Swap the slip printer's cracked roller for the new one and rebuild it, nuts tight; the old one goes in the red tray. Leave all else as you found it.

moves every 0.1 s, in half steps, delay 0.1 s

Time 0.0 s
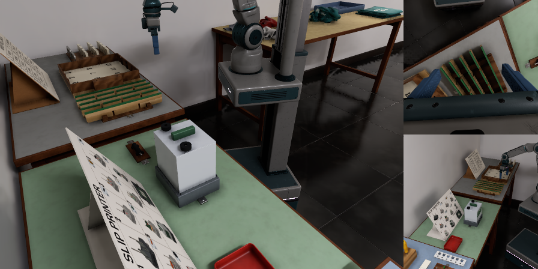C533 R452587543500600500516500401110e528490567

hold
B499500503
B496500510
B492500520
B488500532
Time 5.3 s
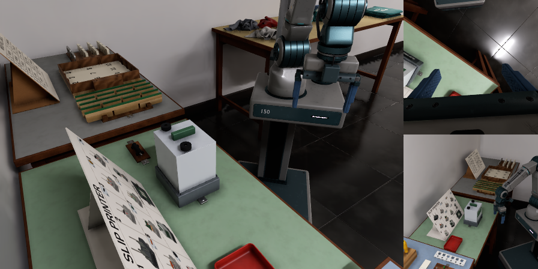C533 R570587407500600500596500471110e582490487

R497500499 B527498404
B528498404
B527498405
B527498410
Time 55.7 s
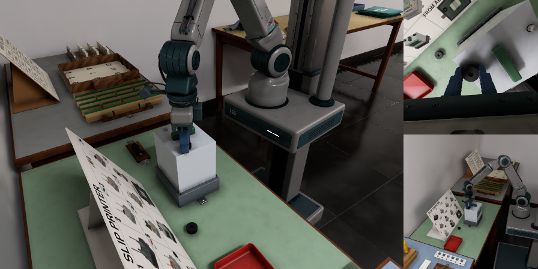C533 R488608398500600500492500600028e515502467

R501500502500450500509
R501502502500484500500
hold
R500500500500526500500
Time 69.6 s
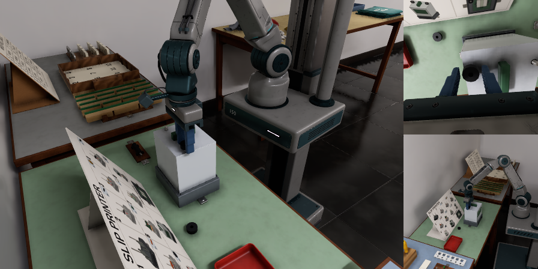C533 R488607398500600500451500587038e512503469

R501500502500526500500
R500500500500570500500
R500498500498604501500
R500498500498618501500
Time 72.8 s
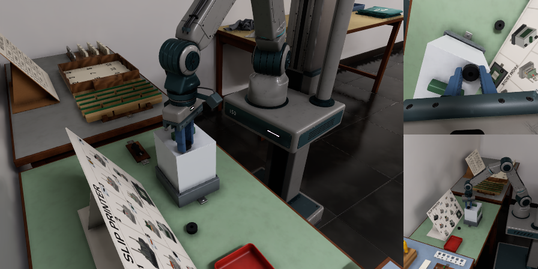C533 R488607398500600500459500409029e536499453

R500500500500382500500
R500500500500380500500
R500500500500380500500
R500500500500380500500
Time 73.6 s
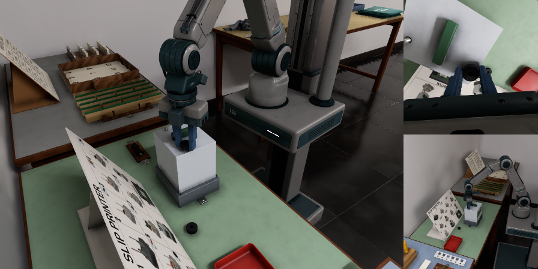C533 R488607398500600500594500467029e528499459

R498500501500380500500
R498500501500380500500
R500500500500380500500
R500498500498382501500
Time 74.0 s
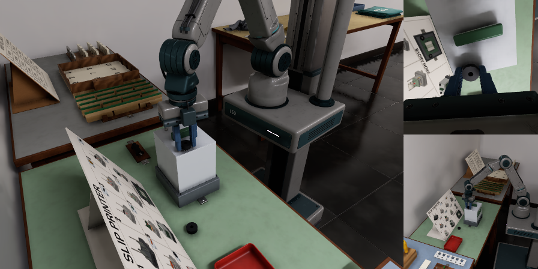C533 R488607398501600500588499548029e523500462

R500498500500382500500
R500498500500380500500
R500496500500380500500
R500496500500380500500
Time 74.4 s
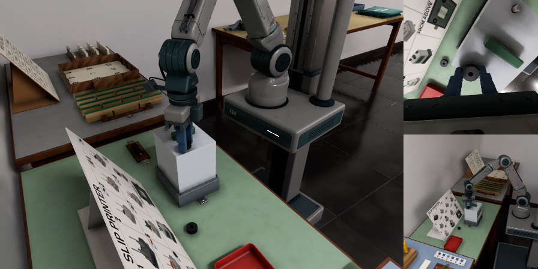C533 R488607398501600500523500597029e519501465

R500496500500380500500
R500496500500406500500
R498498501500450500500
hold
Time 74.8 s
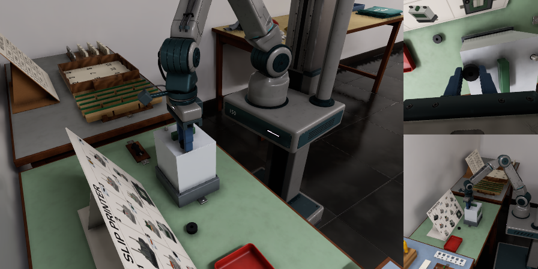C533 R488606398500600500453500588029e514502469

R501500502
hold
R502496499
R502476496500502500500
R507456493500506500500
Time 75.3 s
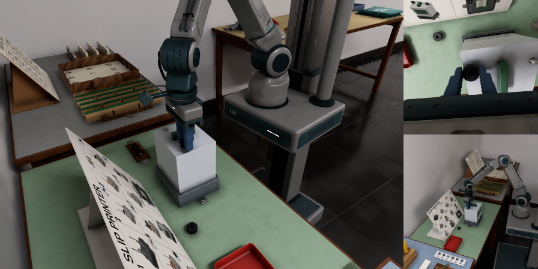C533 R488606398500600500451500587029e513502469

R519464478498518501500
R535492462500530500500
R542530448500536500500
R545556445500538500500
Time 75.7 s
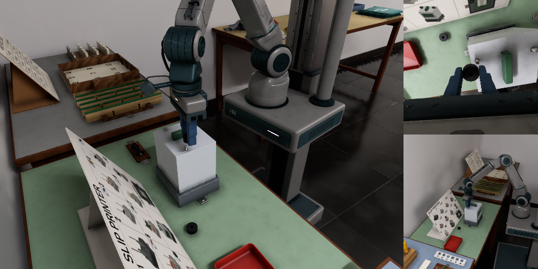C533 R491600394500600500461500592029e517501468

R546578447500540500500
R546588447500542500500
R545596445500542500500
R545598445498540501500
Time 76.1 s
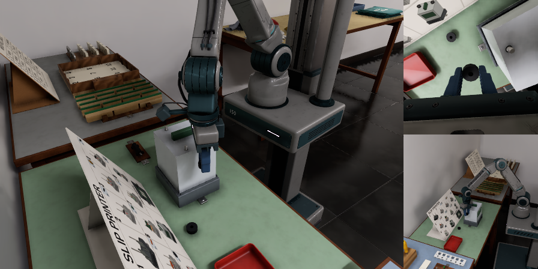C533 R501614383500600501488499599029e515507455

R543600449498538501500
R539602454498534501500
R530604463498528501500
R523600473498520501500
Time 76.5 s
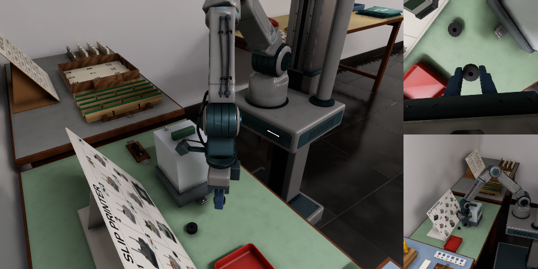C533 R510635373500600501515499599029e516518439

R513578484500512500500
R506550494
R500522500
hold
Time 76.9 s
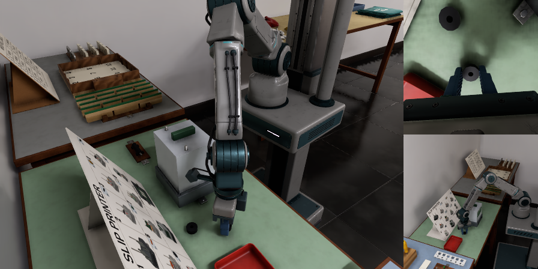C533 R513651369500600501525499597029e516528429

hold
R500500500
R500500500500500500515
hold
hold
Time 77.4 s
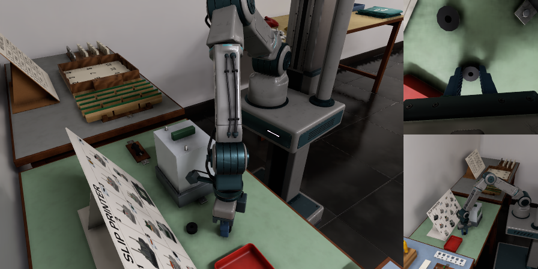C533 R513652369500600501525499597031e516528428

hold
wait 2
R499464503500524500500
R498426504497550499500
R496394508497572499500
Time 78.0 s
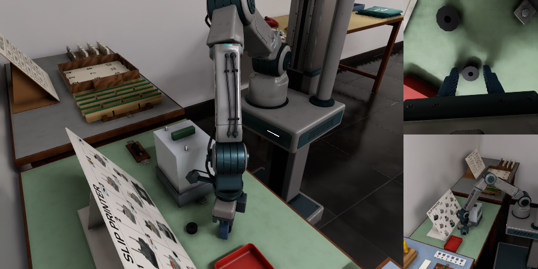C533 R513651369500600501530499595044e517527429

R493388514500582500500
R487386521502588499500
R483388528500592500500
R475394541500596500500
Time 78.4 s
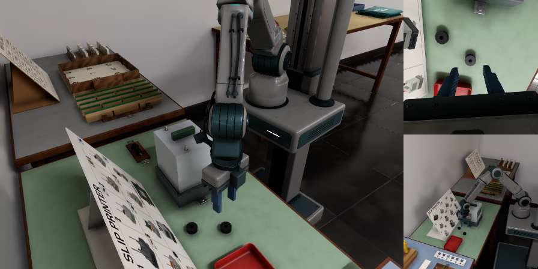C533 R511628371500600500575500566044e525513438

R468402553500598500497
R459416568501596497500
R453430580501594497500
R445450590500588500500
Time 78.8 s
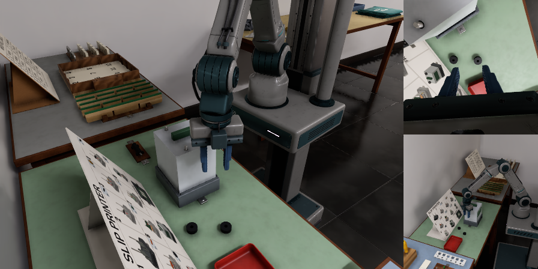C533 R505608381500600500600500504041e533501451

R441466595500584500500
R440476601502582499500
R441482598502582499497
R451494581500574500500
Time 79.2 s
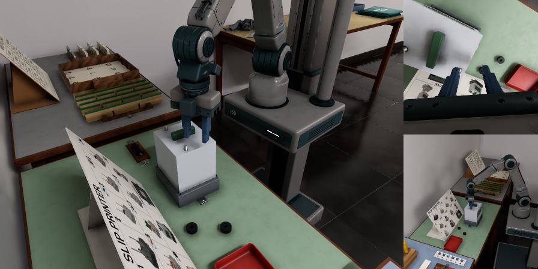C533 R493600400500600499584500446041e536495462

R462504562500562500500
R479508533502538499500
R492504513
hold
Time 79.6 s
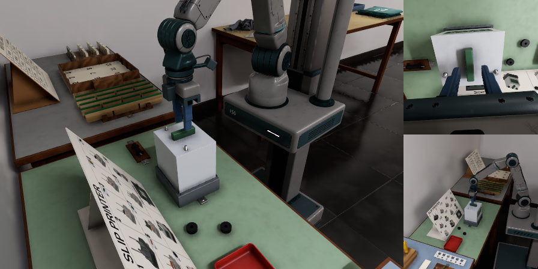C533 R486600413500600500554500416038e537493467

hold
hold
hold
R500516500
R500532500
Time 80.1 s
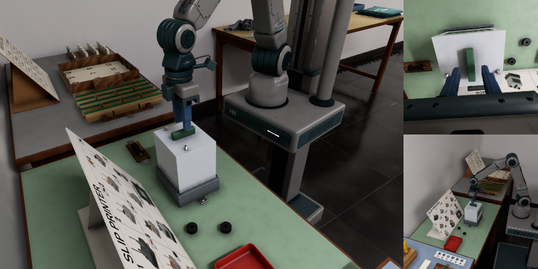C533 R485600413500600500553500415038e537493467

R499542498
R499536498
R500522500
R501510502
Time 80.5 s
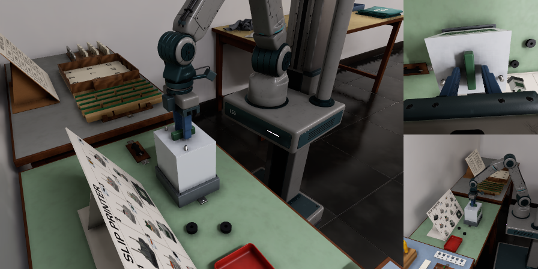C533 R485608413500600500553500415038e534495464

hold
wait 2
R500498500498500501462
hold
R500500500500500500500
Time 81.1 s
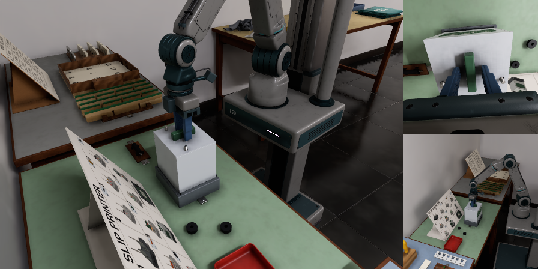C533 R486608413500600500553500415038e534495464

hold
hold
hold
hold
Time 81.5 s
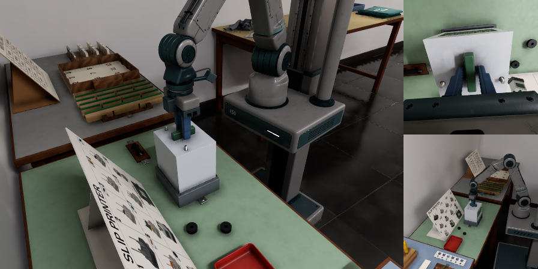C533 R485608413500600500553500415016e534495464

hold
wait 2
R500464500
R500426500
R500392500
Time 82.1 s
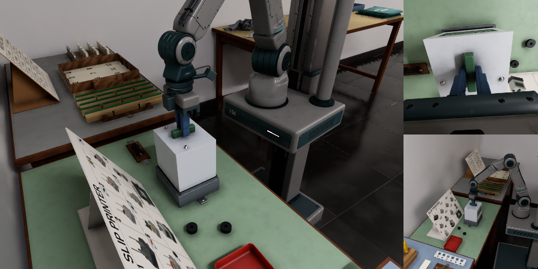C533 R485604413500600500553500415016e534495464

R501380502
R500374500
R500376500
R498390501
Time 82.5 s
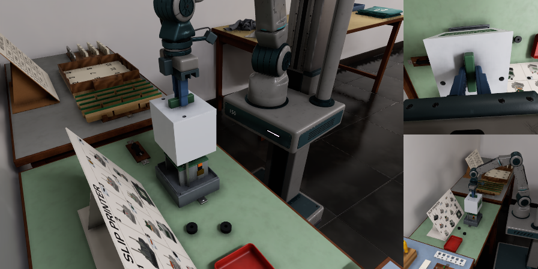C533 R486580413500600500553500415016e541491473

R490406507
R462438523
R430468542
R405494556
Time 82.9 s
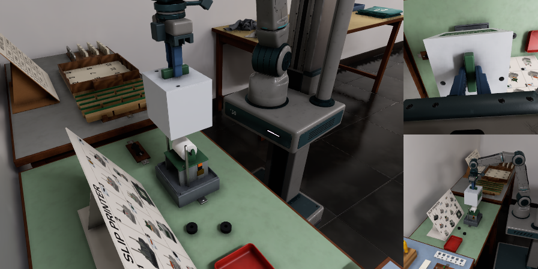C533 R481564416500600500553500415016e544489477

R396504560
R394510562
R394516557
R394528550
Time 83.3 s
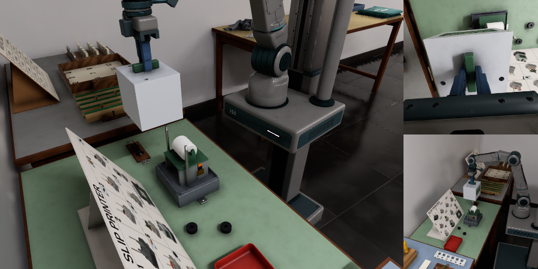C533 R460565428501600500553499415016e535492475

R393538538
R393550524
R397560512
R404572497499500503500
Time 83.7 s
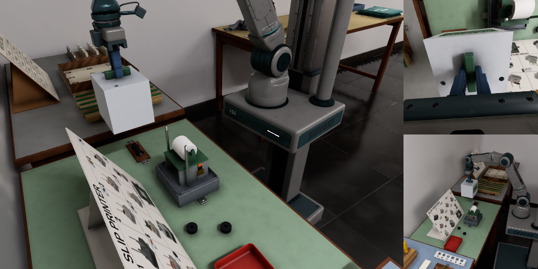C533 R438574435501600500553499415016e520498470

R412580484
R418584475
R424588469
R430594468
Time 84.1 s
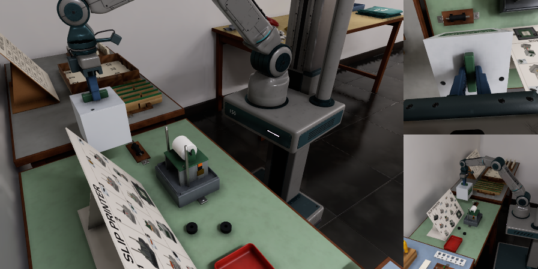C533 R421590432500600500553500415016e503511464

R437598470
R448600477
R462598482
R479576487
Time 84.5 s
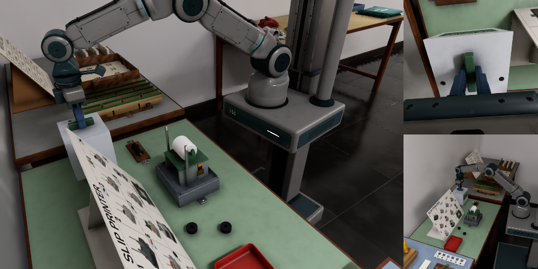C533 R408610427500600500553500415016e490528458

R493550493
R501520497
hold
hold
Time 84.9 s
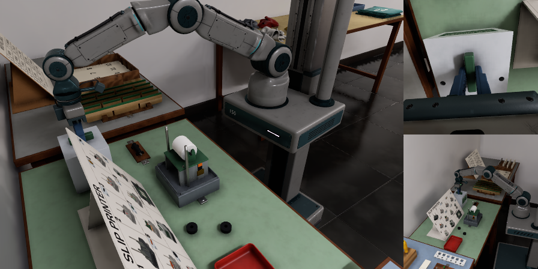C533 R407620426500600499553500415016e486535457

R502500499500500500522
hold
hold
hold
hold
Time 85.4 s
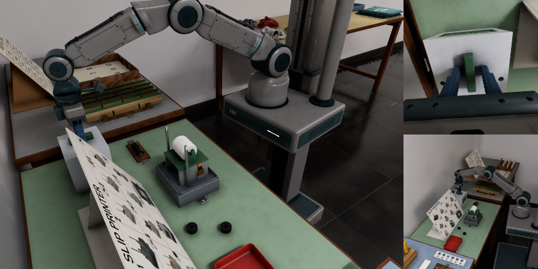C533 R407620426500600499553500415038e486535457

hold
R507472500
R519442499500500500507
R544422494
R569426492500500500508
R590440487
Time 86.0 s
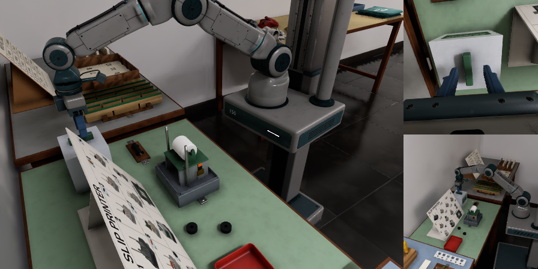C533 R411611426500600499553500415045e490528457

R600454488502500499508
R606470486
R608478485500500500507
R610486484
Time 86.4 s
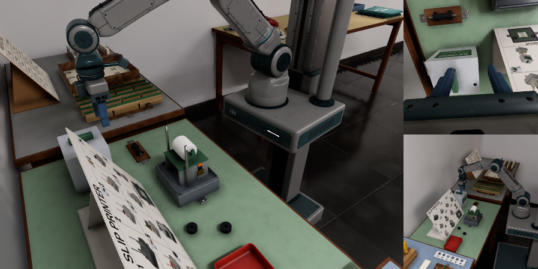C533 R430601423499600500553500415060e505512459

R611490486501500497508
R611496486501500497500
R611498486501500497508
R613498484500500500500
